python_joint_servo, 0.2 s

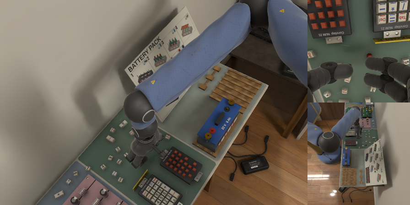R joints 93 21 -108 111 -72 -11 83, 678 6 83, 13 2 -99, -10 100 1, 18, tips 0 -21 158, 15 19 160, -15 19 161. Torso joints 763. Base. Camera 263 183 1092, 47 -28 -83, -62 -78 -9
arm.servo_j([1.631, 0.370, -1.889, 1.943, -1.255, -0.190, 1.456])
arm.gripper.move(0.018)
arm.move_thumb(0.000, -0.021, 0.158)
arm.move_index(0.015, 0.019, 0.160)
arm.move_middle(-0.015, 0.019, 0.161)
torso.move(0.763)
base.move(0.000, 0.000, 0.000)

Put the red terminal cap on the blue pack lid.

arm.servo_j([1.628, 0.302, -1.933, 1.885, -1.211, -0.211, 1.570])
arm.gripper.move(0.017)
arm.move_middle(-0.015, 0.020, 0.160)
torso.move(0.768)
